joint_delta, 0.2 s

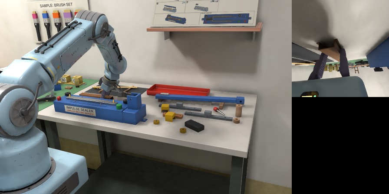R joints -1 65 14 70 8 51 -112, 695 188 17, 0 47 -88, -100 0 -1, 34. Torso joints 528. Base. Camera -286 -529 454, 84 41 -35, 42 -90 -5

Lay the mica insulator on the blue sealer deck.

R501495500503499502500500 B500500500
